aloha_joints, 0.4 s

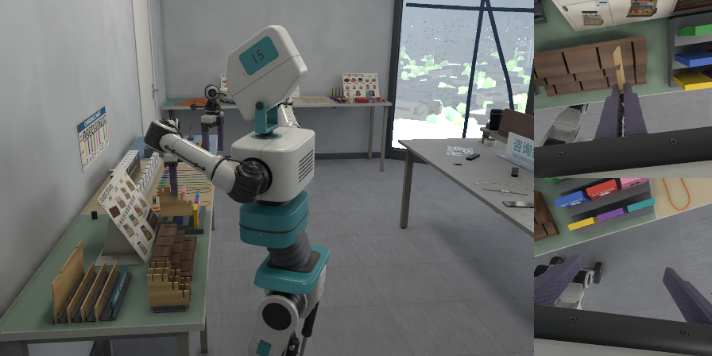R joints 129 60 -113 92 -71 101 -150, 450 -370 323, 0 0 -100, 0 -100 0, 128. L joints 112 -2 -106 70 117 -83 92, 467 -58 239, -1 1 -100, 42 -91 -1, 4. Torso joints 392. Base. Camera -471 1466 864, 33 -89 -31, -94 -34 0
[1.952, -0.039, -1.847, 1.221, 2.038, -1.457, 1.608, 0.03, 2.253, 1.050, -1.968, 1.610, -1.238, 1.763, -2.616, 1.00, 0.392, 0.000, 0.000, 0.000]

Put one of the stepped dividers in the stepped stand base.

[1.892, -0.130, -1.857, 1.087, 2.005, -1.444, 1.575, 0.00, 2.252, 1.051, -1.968, 1.610, -1.237, 1.763, -2.617, 1.00, 0.392, 0.000, 0.000, 0.000]
